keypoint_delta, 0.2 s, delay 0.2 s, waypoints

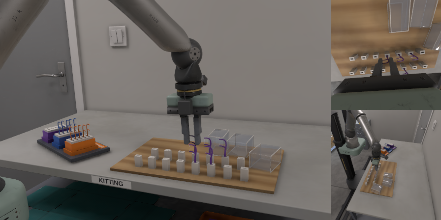R 58 282 836, 3 100 -1, 92 -4 -40, 19. Base. Camera 359, -1 23 97, 100 5 0

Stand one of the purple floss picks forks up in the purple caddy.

R491433505504499500495499502
